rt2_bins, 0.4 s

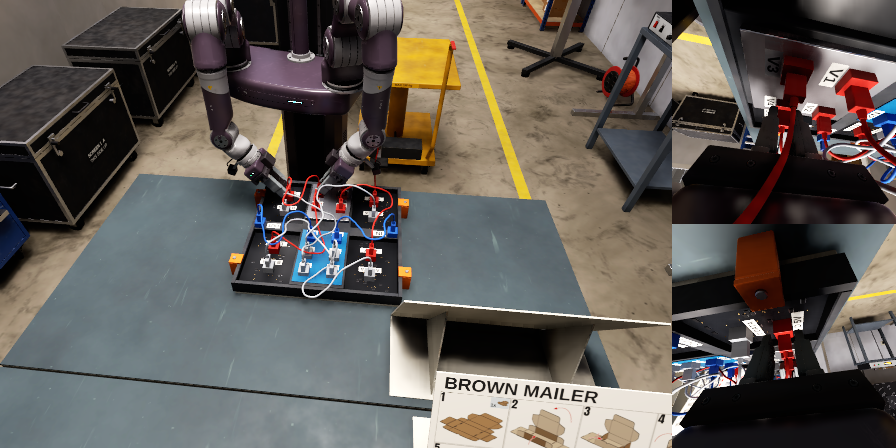R 323 100 69, -16 64 -76, -97 -26 -1, 30. L 298 215 89, 14 -55 -82, 97 24 1, 19. Base. Camera 1169 572 837, -68 -25 -69, -35 94 0

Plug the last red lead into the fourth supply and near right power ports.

0 128 127 129 128 128 128 174 128 128 129 128 128 128 174 128 128 128
